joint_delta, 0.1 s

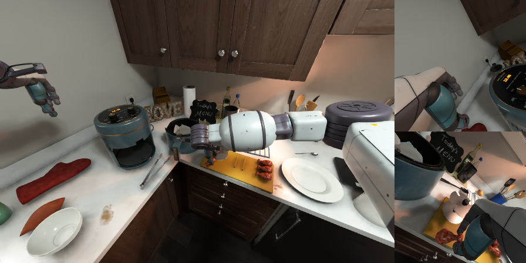R joints 100 31 -106 111 53 -99 112, 634 -91 1003, -10 -16 -98, 85 -53 0, 11, tips 21 32 153, 24 73 155, 9 55 85. L joints 15 108 4 120 62 -66 72, 599 549 1330, 21 14 -97, -82 -51 -25, 49, tips 22 -23 153, 30 -93 154, 6 -93 154. Torso joints 550. Base. Head 0 36. Camera 140 0 1546, 81 0 -59, 0 -100 0

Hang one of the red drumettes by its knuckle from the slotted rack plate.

R537406469414594407418489t500504500i500496499m500500500 L499498499500499501500499t500500500i500500500m500500500 T501 B500500500
